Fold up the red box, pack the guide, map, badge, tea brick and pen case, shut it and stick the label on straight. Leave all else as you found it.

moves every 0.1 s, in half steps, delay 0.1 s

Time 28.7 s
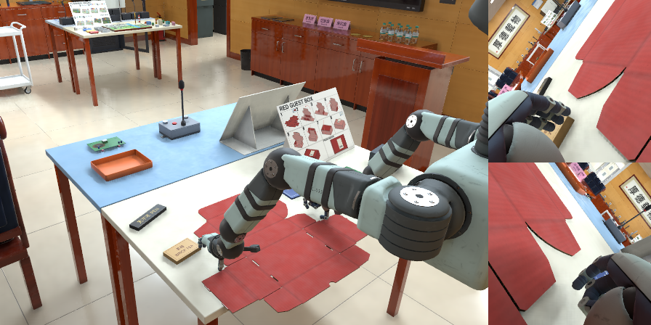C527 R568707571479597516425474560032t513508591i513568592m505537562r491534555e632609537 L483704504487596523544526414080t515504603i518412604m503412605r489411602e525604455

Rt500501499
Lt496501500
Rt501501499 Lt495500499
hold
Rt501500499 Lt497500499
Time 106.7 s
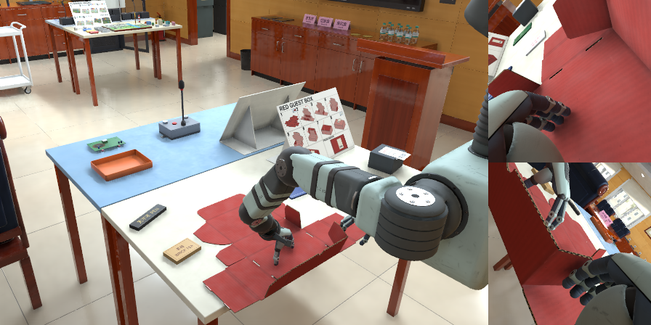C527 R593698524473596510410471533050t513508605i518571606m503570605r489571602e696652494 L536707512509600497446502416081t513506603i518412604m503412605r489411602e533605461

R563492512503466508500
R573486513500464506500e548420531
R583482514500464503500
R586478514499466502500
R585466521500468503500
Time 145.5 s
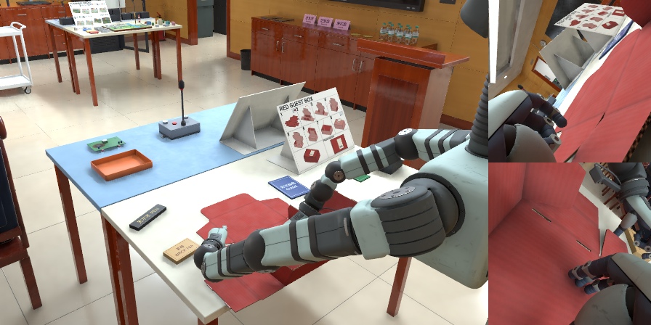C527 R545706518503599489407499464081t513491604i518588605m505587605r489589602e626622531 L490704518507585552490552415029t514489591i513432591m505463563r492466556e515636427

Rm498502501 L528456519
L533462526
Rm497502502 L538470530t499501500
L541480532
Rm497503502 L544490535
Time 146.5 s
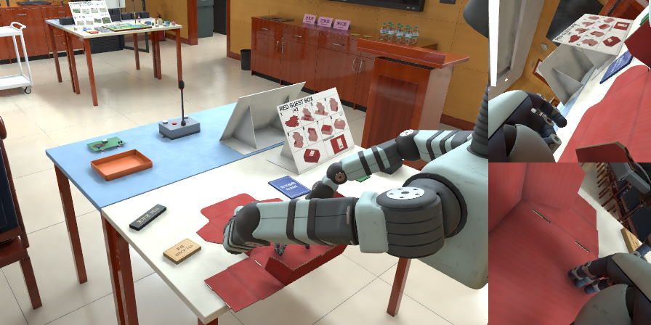C527 R545706518500599489407496464081t513491604i518588605m504587605r489589602e626623531 L510695531506585552490553416030t513490591i513432591m505463563r492466556e512624433

R506518500502502491500m496505501 L522534517
L509516508
L500504500
hold
hold
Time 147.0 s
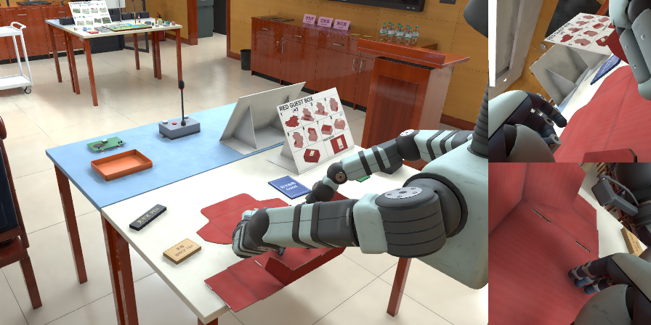C527 R545706518501599489407497464081t513491604i518588605m504587605r489589602e626623531 L515701535506585553490553416029t513489591i513432591m505463563r492466556e518630437

Rm495505501 Lt500501500
hold
Rm495505500
L496502499
Rm495505500
Rm495505500
hold
L494494495
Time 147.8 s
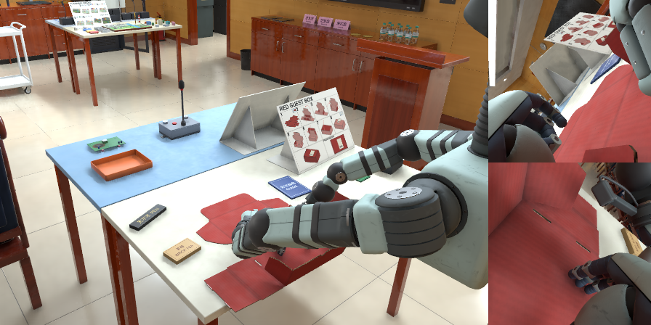C527 R545706518501599489407497464081t513491604i518588605m503588605r489589602e626623531 L514701535506585552490553416030t513490591i513432591m505463563r492466556e518631437

L474470478
L452446461
L437438451
L438442446
L449450440498504499500
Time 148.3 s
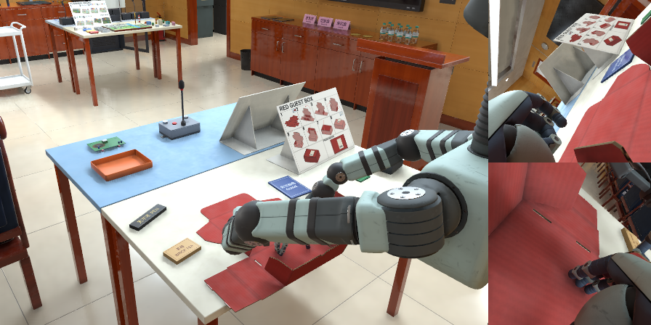C527 R545706518501599489407497464081t513491604i518588605m503588605r489589602e626623531 L506692528506585553490553416030t513490591i513432591m505463563r492466556e509622431

Rm496506500 L467462432498508499500
L483480416500512500500
L493496404500516500500
L497504400500518500500
L498504398501520498500
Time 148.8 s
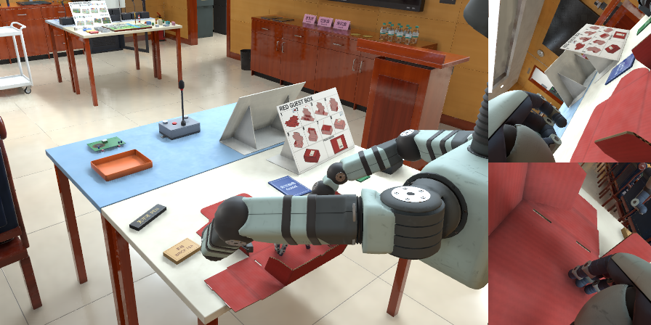C527 R545706518501599489407497464081t513491604i518588605m503588605r489589602e626623531 L498684509510585552483553417030t513490591i513432591m505463563r492466556e501611415

L500506399500520497500
L500506397498520499500
L500506399500518500500e497490439
L501508401500518500500e500494439
L499514406500518500500
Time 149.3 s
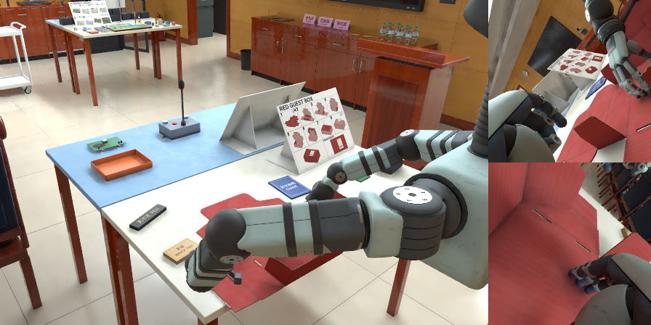C527 R545706518501599489407497464081t513491604i518588605m503588605r489589602e626623531 L498685482519585550470553421030t513490591i513432591m505463563r492466556e498608399

L497524421500516500500
L496552444498510499500
L492576469
L493588486500502500500
Rt501499500 L494584495
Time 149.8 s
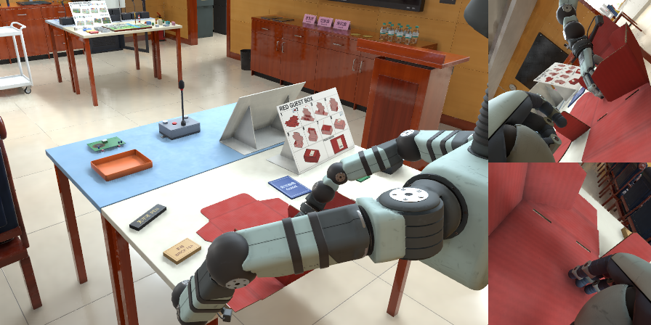C527 R545706518501599489407497464081t513491604i518588605m503588605r489589602e626623531 L497693464524585547461553424030t513490591i513432591m505463563r492466556e500616393

L497574497
L498558499
L500532500
Rt500501500
hold
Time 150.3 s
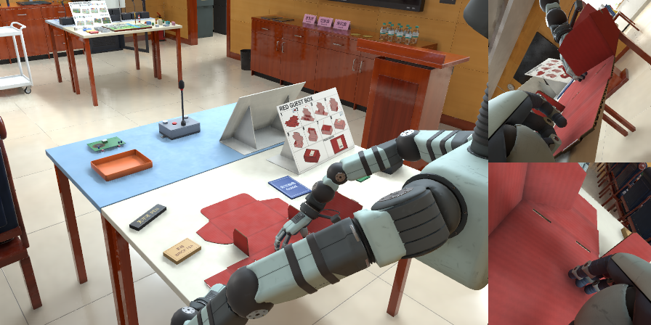C527 R545706518501599489407497464081t513490603i518588605m503588605r489589602e626623531 L496711463525585547461553425030t513490591i513432591m505463563r492466556e508636397

hold
hold
hold
L502500501
hold
L502500501
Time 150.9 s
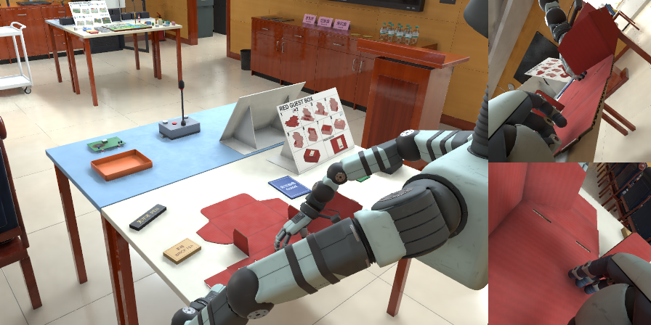C527 R545706518501599489407497464081t513491603i518588605m503588605r489589602e626623531 L496712463524585547461553425030t513490591i513432591m505463563r492466556e508635397

Rm497506500
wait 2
L509498508
L523496520
L530490526
L530482526
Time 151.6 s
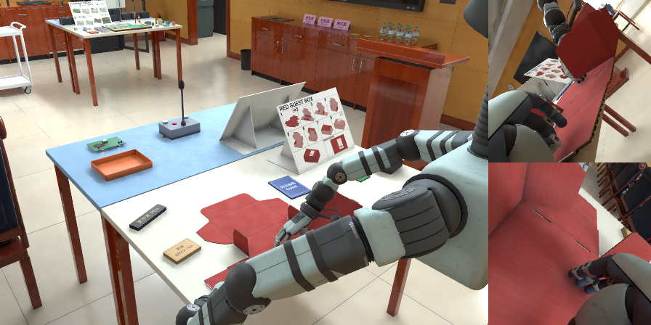C527 R545706518501599489407497464081t513491603i518588605m503588605r489589602e626623531 L499711465524585547461553425030t513490591i513432591m505463563r492466556e507633398

L523458520
Rt499500500 L515430513
L517412514e470404482
Rm497505501 L524408518t500499500e478408476
L532412525e486416480
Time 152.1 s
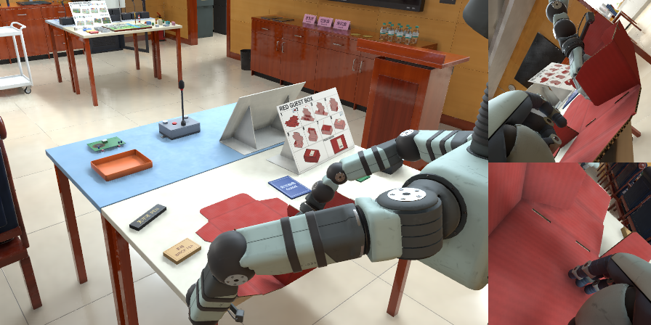C527 R545706518501599490407497465081t513491603i518588605m503589605r489589602e626623531 L505696470524585547461553425030t513491591i513432591m505463563r492466556e500616397

L538416533e492428488
L545424539
L551434542498500499500
L559444548
L565454553
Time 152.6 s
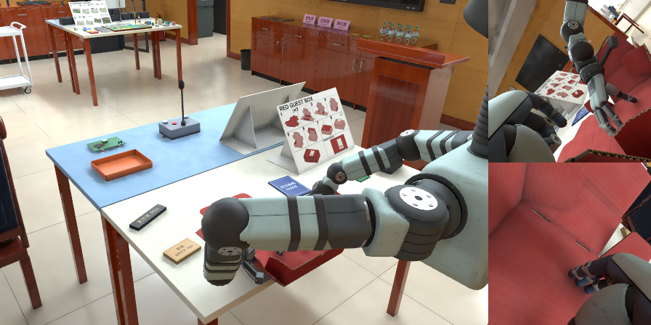C527 R545706518501599489407497465081t512491603i518588605m503589605r489589602e626623531 L515678477524585547461553425030t513490591i513432591m505463563r492466556e498598395

Rm497504500 L566466555t501499499
L569478554
L568492553
L566506552
L559520548
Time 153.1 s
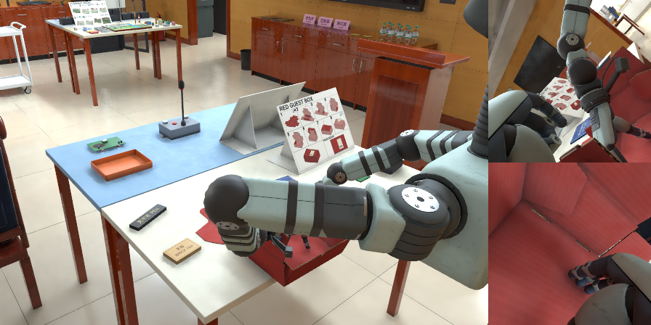C527 R545706518501599489407497465081t512491603i518588605m503589605r489589602e626623531 L534670492524585547461553424029t513489590i513432591m505463563r492466556e498593405

L556536543
Rt501500500 L545554536501500498500t500501500
Rm497503501 L536566529
L522556517e512552529
L510528506t500502500e506530511
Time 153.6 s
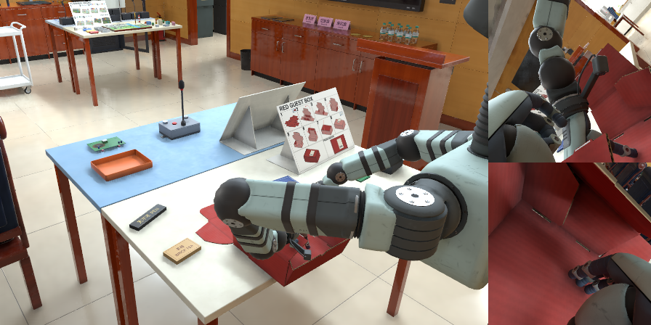C527 R545706518501599489407497465081t513491603i518588605m503589605r489589602e626623531 L547682502525585547461553425029t513489590i513432591m505463563r492466556e501603420

L502510501e502512501
Rm497503501
Rt499500500 Lt502501500
R504520501m498503500 L490486494t502497500i500504500
R504522501 L474450481t502495500i501505500
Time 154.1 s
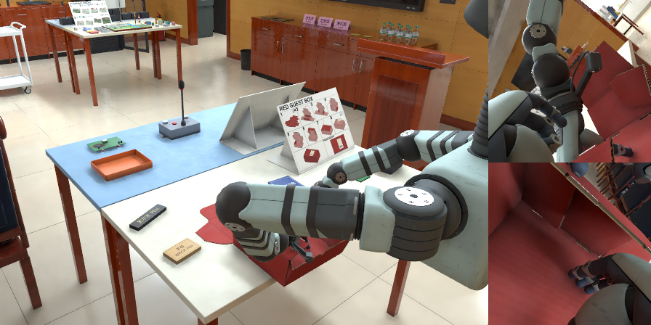C527 R545706518500599490407497465081t513491603i518588605m503589605r489589602e626623531 L547683502524585547461553425029t512489590i513432591m505463563r492466556e502606422

R506524500 L455428466
Rm497502501 L441426455t500497500i500503499m500500499r500500499
R505524497 L434438451500500500500t501491498i501508497m500500498r500500498
Rm497502502 L431446451t501484496i502515494m500500497r500500497
R506524500 L433462474496502507500t502482494i503516493m500500497
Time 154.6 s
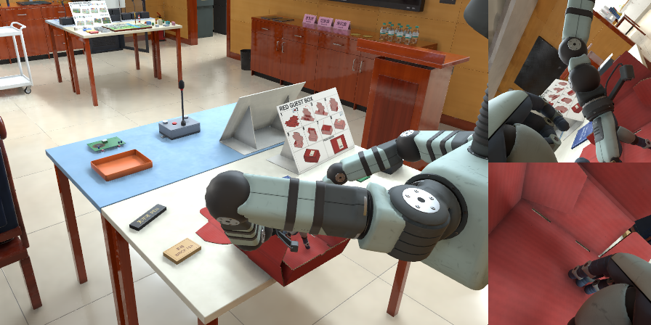C527 R544706518500599490407496465081t513490603i518588605m504588604r489589602e626623531 L534666492524585547461553425017t513482590i514440590m505463561r492466555e498592407

Rt500501500 L437482509493506515500t500505501i499494502m500500501r500500501
Rt500502500 L441500544488510524500i498488505e506476542
L444512565485512529500m500500502
L446518575485512532500m500500501r500500501
L446522578485512532500
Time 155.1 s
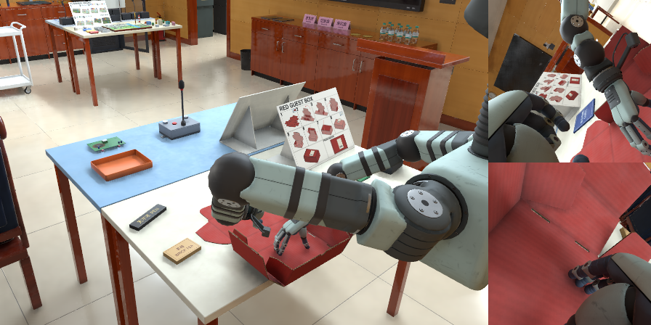C527 R544706518500599489407496465081t513491603i518588605m504588605r489589602e626623531 L518664499511592538447538424019t514482590i514438591m505464562r492466555e500585409

Rt499500500 L445522576485510532500
Rt499498499 L445522576485510532500
Rt499497498m496504502 L450526570487510531500
L455536564488510529500
Rt499499500 L466554545492508522500
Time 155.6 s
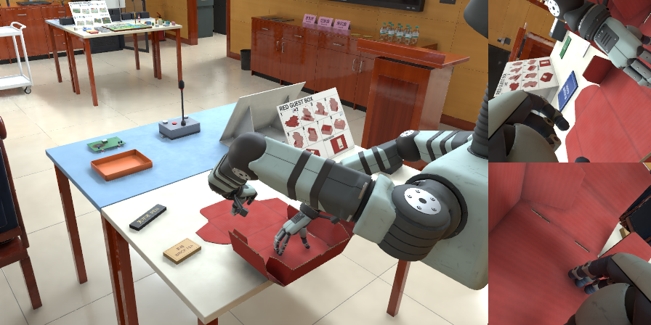C527 R544706518499599489407496464081t513489602i518588605m504588605r489589602e626623531 L504671518488596526433512427021t514484590i514437591m505464562r492466555e507585433

Rt500502502m496504501 L482574524
L492580506499500504500
L496572499
Rt500502501 L496558499
Rt501502501m495503501 L498552499
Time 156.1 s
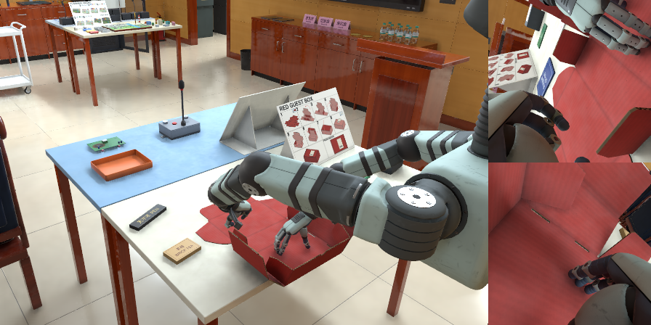C527 R545706518499599489407496464081t512489603i518588605m504588606r489589602e626623531 L500688522481595524430504429021t514484590i514437591m505464562r492466555e512600443

Rt501503501 L500546500
L500546500
L497536500
Rt501503501m495503500
L499506502
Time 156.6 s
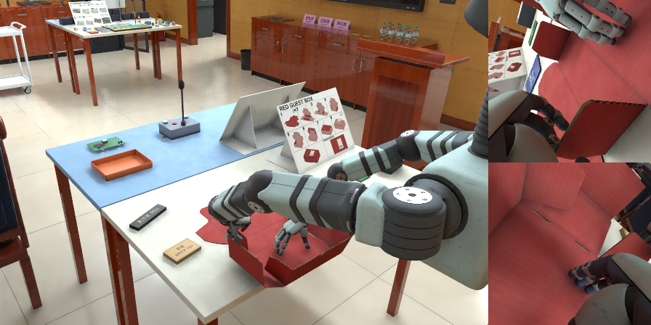C527 R545706518499599489407496464081t513490603i518588605m503588606r489589602e626623531 L500698522481595524430504429021t514484590i514437591m505464562r492466555e515612445

hold
Rt500503500 L498500499
hold
Rt500502500 Lt500497500i500504500
Rt500499499 Lt500495500i500505500
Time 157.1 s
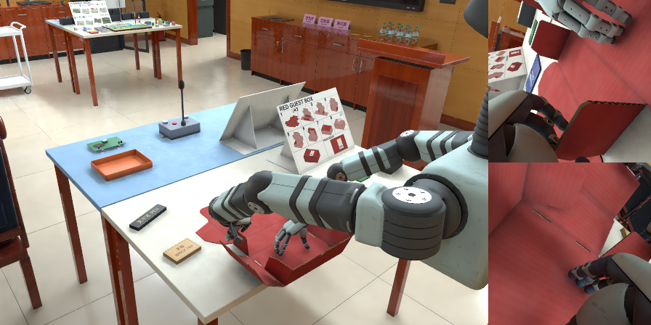C527 R545706518500599489407496464081t513491603i518588605m503589605r489589602e626623531 L500699523481595524430504428021t514484590i514437591m505464562r492466555e515612445

Rt500496499
Rt500495499m496503502 Li501505500
Rt500496499 Li501505500
Rm496503502 Lt501499500i501505500
Rt500502501 Lt501498500i501505500
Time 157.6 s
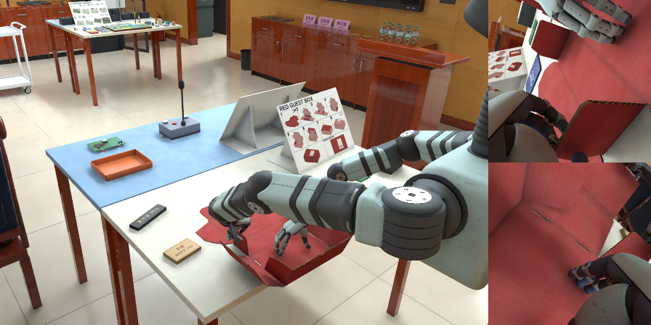C527 R544706518499599489407496464081t512487601i518588605m503588605r489589602e626623531 L500698523481595524430504428012t514478590i515445591m505464562r492466555e515612445

Rt500504502 Lt501497500i500505500
Lt500496500i500505500
Lt500496500i500505500
Rt500502501 Li501505500
Lt500497500i501505500
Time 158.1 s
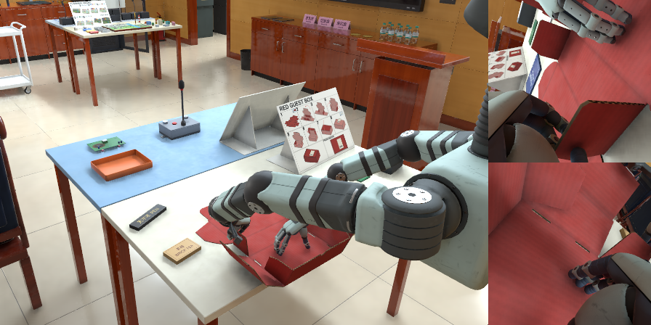C527 R545706518499599489407496464081t512489603i518588605m503588605r489589602e626623531 L500698523481595524430504428004t515474590i515452592m505464562r492466555e515612445

Rt500503501 Lt500497500i501505500
Lt500501500i500500499
Lt500496498i500504497m500500499r500500499
Rt501503501 Lt501490494i501509493m500500497r500500497
Lt502483490i503514490
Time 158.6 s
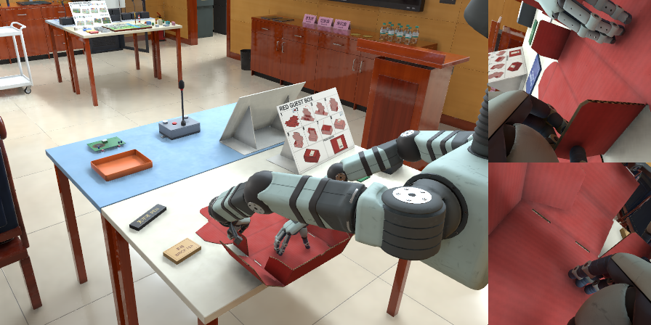C527 R545706518500599489407496464081t512490603i518588605m503588605r489589602e626623531 L500698523481595524430504428000t514472590i516457590m505463562r492466555e515612445

Rt501503500 Lm500500497
Lt503482490i503514490m500500497r500500498
Rt500503500 Lr500500498
Rt500500499 Lm500500497r500500498
Rt499496499m497503501 Lr500500498
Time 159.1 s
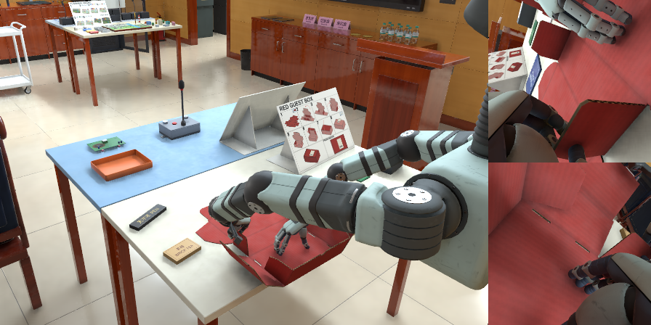C527 R545706518499599489407496464081t513492603i518588605m503588605r489589602e626623531 L500698523481595524430504429000t514471590i517459590m505463558r492466551e515612445

Rt499494498 Lr500500498
Rt499498501 L496504499
L494504498t503481489m500500498r500499498
Rt500503502
hold
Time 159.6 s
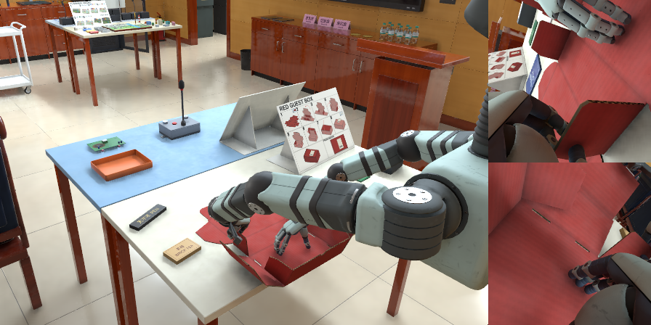C527 R545706518499599489407496464081t512488603i518588605m504589605r489589602e626623531 L500698522481595524430504429000t514471590i516459590m505462556r492465548e515612444

Rt501504501 Lm500500498r500499499
Rm496502501 L500502500
Rt501504501 L508494494
L519486487
L524484481
Rt500504501 L527484478
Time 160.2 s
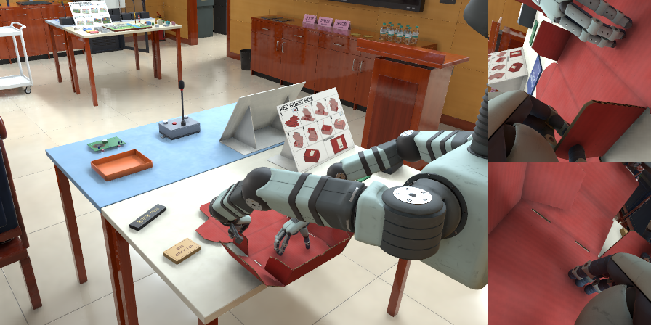C527 R544706518500599489407496464081t513490603i518588605m504588605r489589602e626623531 L501697522481595524430504428000t514471591i516459590m505461554r492464547e514608444

L528486477e486466485
L529490475e486472483
L529492472t505480486m500501499
Rt500504501 L530496471
L529502470
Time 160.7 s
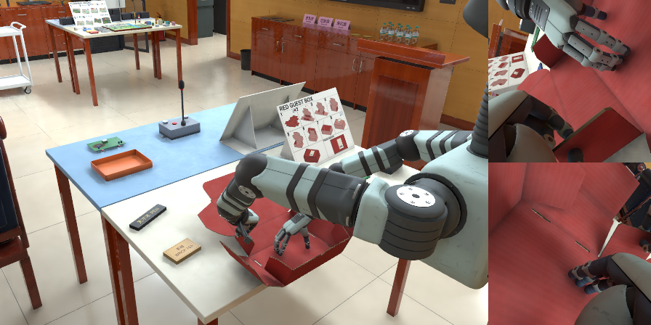C527 R544706518500599489407496464081t513490603i518588605m504588605r489589602e626623531 L506693517480595525430504428000t511471592i517461590m505461553r492464547e510599440

L527506468
L526512467
L525516468t507481487
L523520470
Rm495502502 L522526469
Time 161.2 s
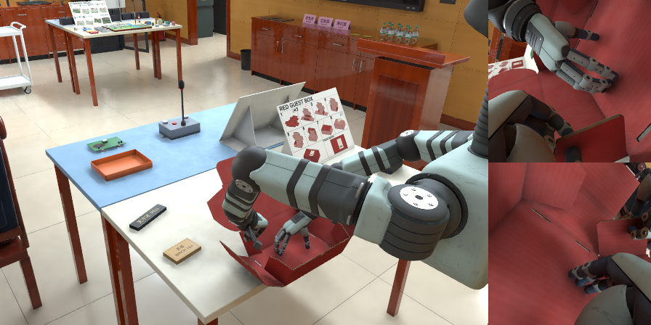C527 R545706518500599489407496464081t513491603i518588605m504589605r489589602e626623531 L513693510480595525430504428000t511470590i516459590m505462553r492464547e508595437

Rt501504500 L521530470
Rm495501502 L518532473t507482489
Rm496501501 L515534476
Rt501503501 L513534479
L506528487
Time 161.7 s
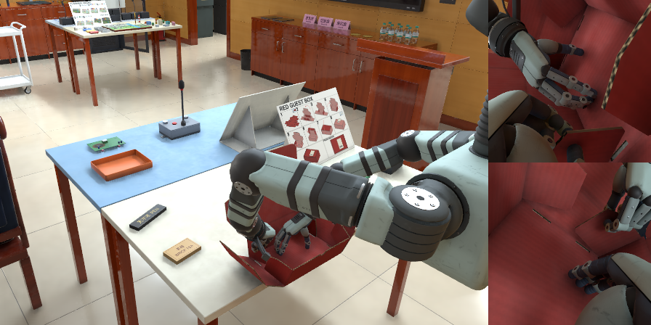C527 R545706518500599490407496464081t513493603i518588605m503589606r489589602e626623531 L519697503480595525430504429000t513470590i516459591m505461551r492464547e508595436

hold
Rt501503501 L497516497497500497500
Rm497501501
hold
Rt501502500
